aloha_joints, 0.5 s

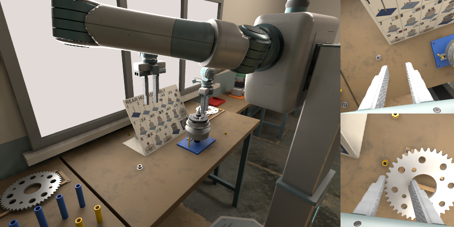R joints 81 37 -107 108 -105 70 -124, 544 -175 87, 0 1 -100, 31 -95 -1, 50. L joints 111 64 -111 134 95 -82 67, 438 317 298, 0 0 -100, -1 -100 0, 36. Torso joints 868. Base. Camera -228 752 579, 71 -58 -40, -63 -78 1
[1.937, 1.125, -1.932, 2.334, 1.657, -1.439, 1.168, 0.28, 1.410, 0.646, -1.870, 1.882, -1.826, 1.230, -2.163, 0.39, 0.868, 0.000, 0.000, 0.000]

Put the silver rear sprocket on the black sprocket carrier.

[1.936, 1.125, -1.932, 2.335, 1.656, -1.438, 1.168, 0.28, 1.532, 0.455, -1.763, 2.094, -1.709, 1.404, -1.811, 0.31, 0.868, 0.000, 0.000, 0.000]
